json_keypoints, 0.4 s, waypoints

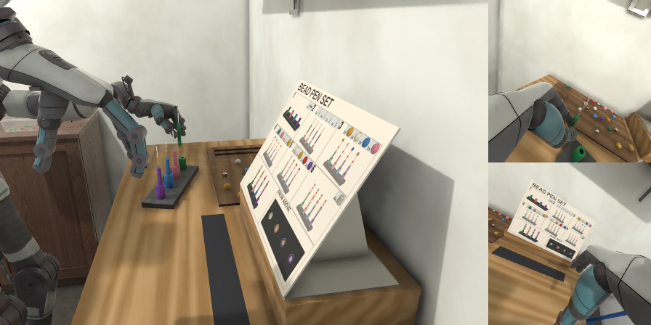R 489 -349 288, 0 0 -100, 100 0 0, 119, tips 21 -14 152, 30 130 154, 6 130 155. L 480 343 123, 55 -60 -58, -70 -71 6, 0, tips 22 -43 153, 25 -71 155, 9 -55 81. Base. Camera 720 -845 482, -1 93 -37, 100 1 -1
{"right": {"points": [488.9, -348.4, 408.3, 419.1, -348.6, 288.5, 558.1, -348.8, 288.2], "thumb": [21.3, -13.6, 151.9], "index": [29.9, 129.6, 153.6], "middle": [5.7, 130.3, 154.5]}, "left": {"points": [413.6, 415.1, 192.5, 473.0, 336.2, 123.7, 487.1, 350.4, 122.5], "thumb": [21.7, -43.3, 153.2], "index": [24.6, -71.4, 155.2], "middle": [9.0, -54.9, 80.7]}, "base": [0.0, 0.0, 0.000]}

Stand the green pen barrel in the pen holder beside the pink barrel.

{"right": {"points": [489.0, -348.2, 408.4, 419.2, -348.4, 288.6, 558.2, -348.6, 288.2], "thumb": [21.2, -13.5, 151.9], "index": [30.0, 129.5, 153.6]}, "left": {"points": [425.1, 371.7, 193.0, 484.6, 293.3, 123.6, 499.1, 307.8, 122.7], "thumb": [22.5, -48.8, 151.8], "index": [25.2, -66.7, 153.9], "middle": [8.9, -54.9, 80.8]}, "base": [0.2, 0.1, 0.000]}
